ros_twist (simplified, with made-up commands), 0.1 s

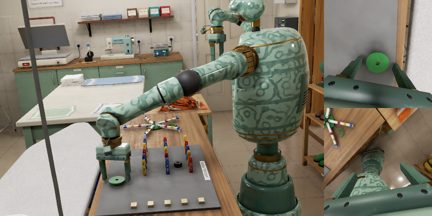R 298 -159 329, 0 0 -100, 0 -100 0, 110. L 357 704 33, -1 0 -100, 97 23 -1, 78. Base. Camera -384 1638 598, 48 -84 -27, -87 -48 -7

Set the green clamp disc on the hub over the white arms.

right_twist: {linear: {x: 0.000, y: 0.000, z: 0.000}, angular: {x: 0.00, y: 0.00, z: 0.00}}
right_gripper: {position: 0.110}
left_twist: {linear: {x: 0.000, y: 0.000, z: 0.000}, angular: {x: 0.00, y: 0.00, z: 0.00}}
left_gripper: {position: 0.038}
cmd_vel: {linear: {x: 0.000, y: 0.000}, angular: {z: 0.00}}
